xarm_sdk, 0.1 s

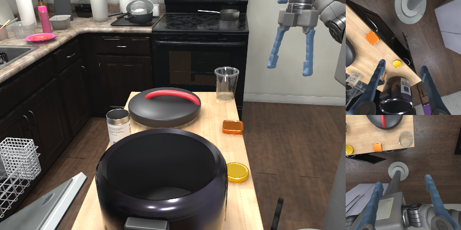R 339 -232 1340, 0 1 -100, -9 -100 -1, 124. L 416 129 1202, 10 17 -98, -55 83 9, 105. Camera 803 997 1543, -4 -88 -48, -100 7 -3
right.set_servo_cartesian([339.1, -231.8, 1339.9, -179.6, 0.1, -4.9])
right.set_gripper_position(850)
left.set_servo_cartesian([415.9, 129.0, 1201.9, 174.9, 10.3, -147.2])
left.set_gripper_position(720)

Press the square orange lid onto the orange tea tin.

right.set_servo_cartesian([339.6, -240.1, 1339.8, -180.0, 0.0, -5.6])
left.set_servo_cartesian([439.5, 95.6, 1164.7, 175.0, 15.0, -137.6])
